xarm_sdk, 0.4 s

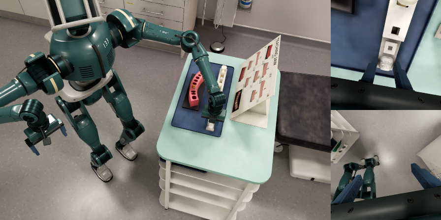R 297 -358 1113, 0 0 -100, 0 -100 0, 110. L 578 302 853, -1 0 -100, 86 51 -1, 36. Base. Camera 1002 -447 2122, -41 41 -81, 69 72 1
right.set_servo_cartesian([296.7, -358.3, 1112.7, 180.0, 0.0, 0.0])
right.set_gripper_position(850)
left.set_servo_cartesian([577.9, 301.7, 852.6, -179.6, 0.0, 120.5])
left.set_gripper_position(275)
base.move(0.0, 0.0, 0.0)

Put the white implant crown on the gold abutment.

right.set_servo_cartesian([296.8, -358.4, 1112.6, 180.0, 0.0, 0.0])
left.set_servo_cartesian([577.9, 301.7, 849.6, -179.6, 0.0, 120.5])
left.set_gripper_position(0)
base.move(-0.1, 0.2, 0.0)
